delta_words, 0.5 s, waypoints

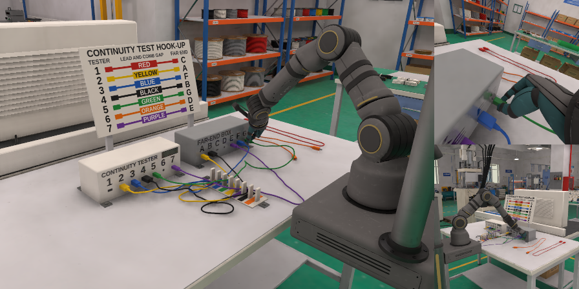R 134 486 1276, -36 89 29, 67 3 74, 0, tips 12 30 104, 13 49 105, 6 38 53. Base. Camera 525, 1 37 93, 100 -3 0

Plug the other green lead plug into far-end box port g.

R left 15 down 1 away 8 cw 1 close 1t505525488i505474486m500500500 B500500500
